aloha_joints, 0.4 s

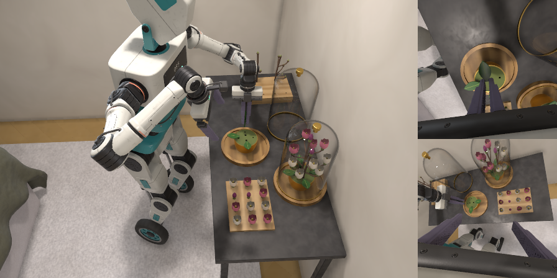R joints 125 63 -86 114 -58 89 -129, 385 -191 446, 21 37 -90, 18 -92 -34, 128. L joints 45 35 -46 117 64 -103 172, 408 116 148, 7 -22 -97, 94 33 0, 9. Torso joints 389. Base. Camera 677 -1008 1336, -24 61 -75, 93 36 -1
[0.783, 0.602, -0.811, 2.050, 1.113, -1.802, 3.001, 0.07, 2.186, 1.101, -1.495, 1.997, -1.007, 1.558, -2.255, 1.00, 0.389, 0.000, 0.000, 0.000]

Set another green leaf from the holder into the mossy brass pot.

[0.672, 0.503, -0.726, 2.016, 0.960, -1.860, 2.987, 0.07, 2.186, 1.101, -1.496, 1.997, -1.007, 1.557, -2.255, 1.00, 0.389, 0.000, 0.000, 0.000]
